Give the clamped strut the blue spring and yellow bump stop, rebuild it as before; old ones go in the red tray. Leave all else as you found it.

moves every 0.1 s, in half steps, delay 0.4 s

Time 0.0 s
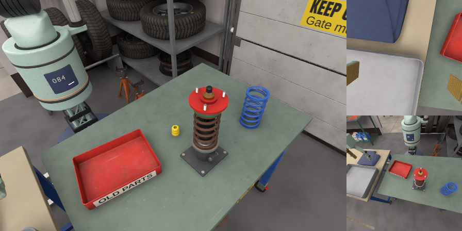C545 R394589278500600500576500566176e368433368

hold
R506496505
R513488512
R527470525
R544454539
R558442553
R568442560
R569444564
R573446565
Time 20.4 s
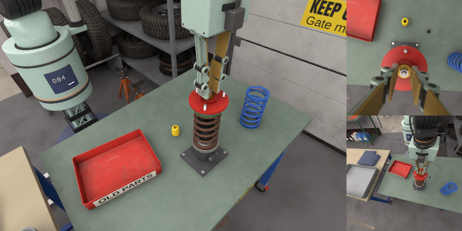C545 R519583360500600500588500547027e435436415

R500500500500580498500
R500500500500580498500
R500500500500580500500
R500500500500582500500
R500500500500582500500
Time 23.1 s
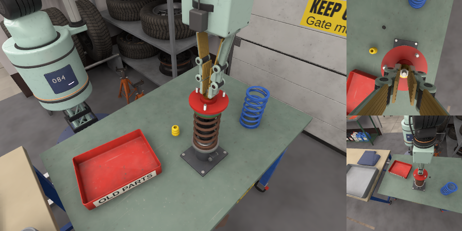C545 R519583360500600500578500438016e435436414

R500500500500420500500
R500500500500420500500
R500500500500418500500
R500500500500420500500
R500500500500420500500
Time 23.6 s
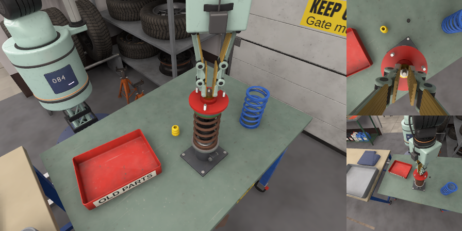C545 R519583360500600500600500510016e435436414

R500500500500420500500
R500500500500420500500
R500500500500418500500
R500500500500418500500
R500500500500420500500
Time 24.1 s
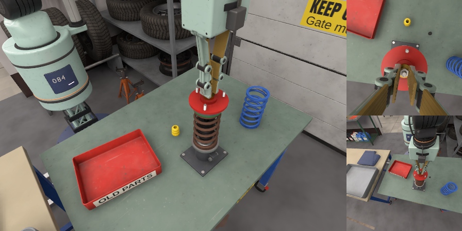C545 R519583360500600500564500577016e435436414

R500500500500420500500
R500500500500420500500
R500500500500420500500
R500500500500418500500
R500500500500418500500
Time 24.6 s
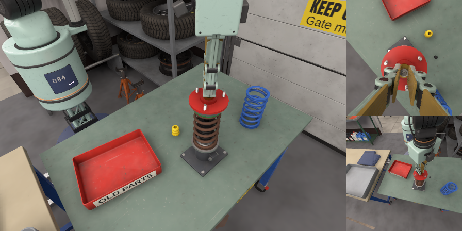C545 R519583360500600500492500600016e435436414

R500500500500418500500
R500500500500420500500
R500500500500420500500
R500500500500420500500
R500500500500418500500
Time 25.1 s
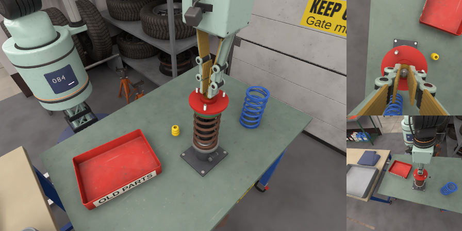C545 R519583360500600500425500566016e435436414

R500500500500418500500
R500500500500420500500
R500500500500420500500
R500500500500420500500
R500500500500428500511
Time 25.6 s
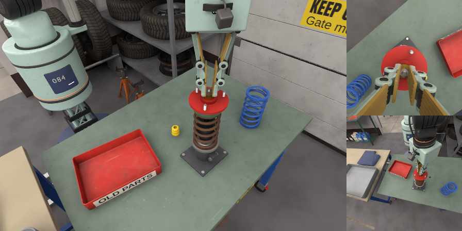C545 R519583360500600500400500494016e435436414

R500500500500460500500
hold
hold
hold
hold
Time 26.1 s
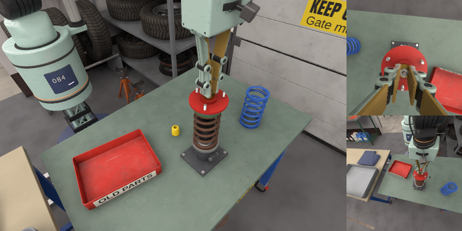C545 R519583360500600500428500431021e435436414

R500500500500534500500
R500500500500568500500
R500500500500582500500
R500500500500582500500
R500500500500582500500
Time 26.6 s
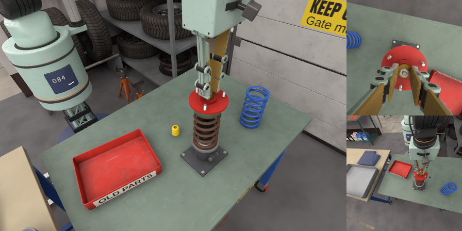C545 R519583360500600500422500438027e435436414

R500500500500580500500
R500500500500580500500
R500500500500580500500
R500500500500580500500
R500500500500582500500
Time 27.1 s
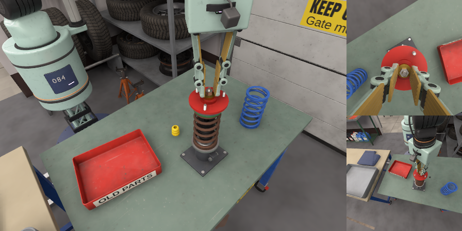C545 R519583360500600500401500510027e435436414

R500500500500582500500
R500500500500580500500
R500500500500580500500
R500500500500582500500
R500500500500580500500
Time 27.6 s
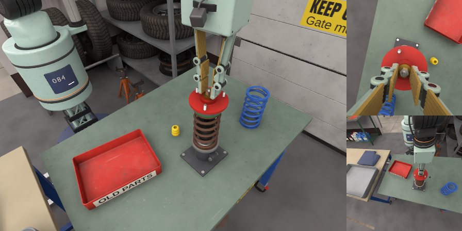C545 R519583360500600500436500577027e435436414

R500500502500580500500
R500500502500580500500
R500500500500582500500
R500500500500580500500
R500500500500580500500
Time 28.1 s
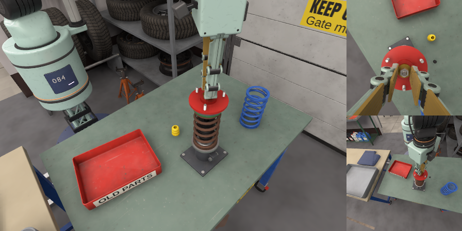C545 R519583360500600500508500600027e435435414

R500500500500580500500
R500500500500580500500
R500500500500580500500
R500500500500582500500
R500500500500582500500
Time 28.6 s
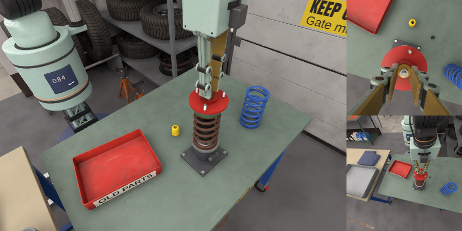C545 R519583360500600500575500566027e435435415

R500500500500580500500
R500498500500580500500
R500500500500580498500
R500500500500580498500
R500500500500580500500
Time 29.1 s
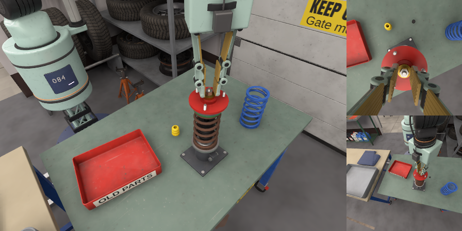C545 R519583360500600500600500494027e435436415

R500500500500582500500
R500500500500582500500
R500500500500580500500
R500500500500570500500
R500500500500540500500
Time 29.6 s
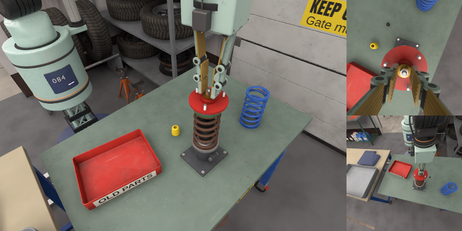C545 R519583360500600500567500426027e435435415

hold
hold
R500500500500498500481
hold
hold
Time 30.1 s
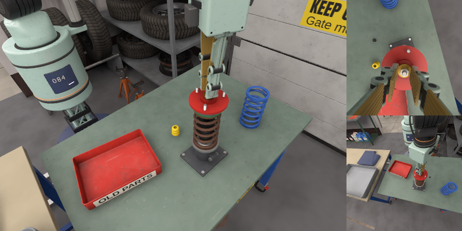C545 R519583360500600500524500403027e435435415

hold
hold
hold
hold
hold
R500500500500466500500
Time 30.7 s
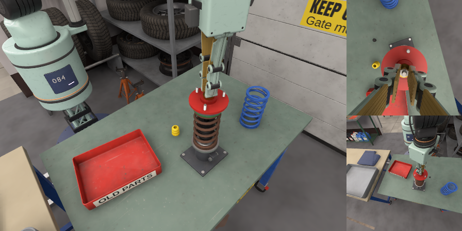C545 R519583360500600500525500403016e435436415

R500500500500432500500
R500500500500420500500
R500500500500420500500
R500500500500418500500
R500500500500418500500
R500500500500420500500
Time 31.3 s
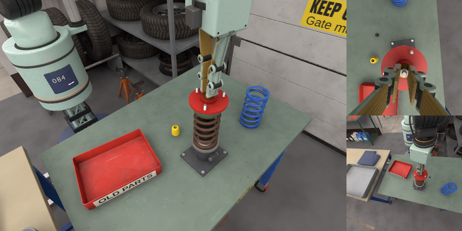C545 R519583360500600500555500417016e435435415

R500500500500420500500
R500500500500420500500
R500500500500420502500
R500500500500418502500
R500500500500418500500
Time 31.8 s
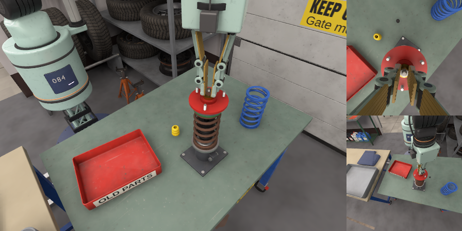C545 R519583360501600500598499479016e435435414

R500500500500420500500
R500500500500420500500
R500500500500418500500
R500500500500420500500
R500500500500420500500
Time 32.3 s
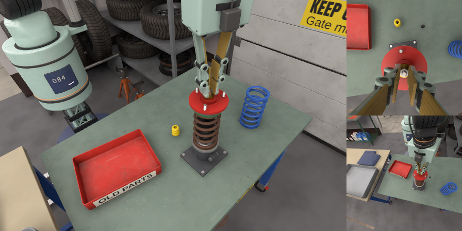C545 R519583360500600500585500553016e435436414

R500500500500418500500
R500500500500418500500
R500500500500420500500
R500500500500420500500
R500500500500420500500
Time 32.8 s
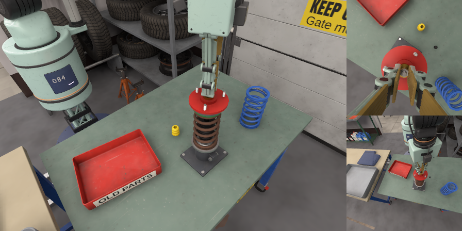C545 R519583360500600500523500597016e435436414

R500500500500420500500
R500500500500418500500
R500500500500418500500
R500500500500420500500
R500500500500420500500
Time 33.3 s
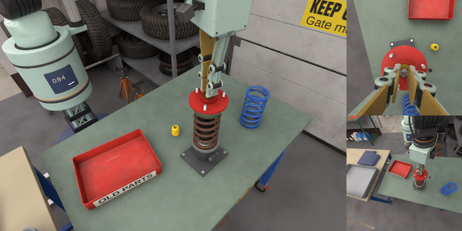C545 R519583360500600500449500586016e435436414

R500500500500418500500
R500500500500418500500
R500500500500420500500
R500500500500420500500
R500500500500420500500
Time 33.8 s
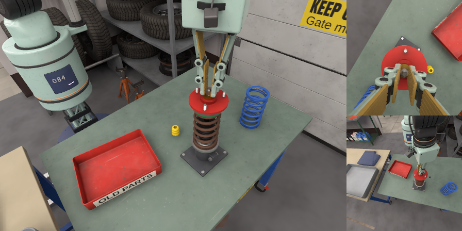C545 R519583360500600500403500525016e435436414

R500500500500418500500
R500500500500428500511
R500500500500460500500
hold
hold
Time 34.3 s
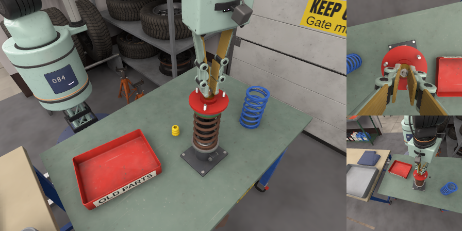C545 R519583360500600500413500450016e435435414

hold
hold
hold
hold
R500500500500534500500
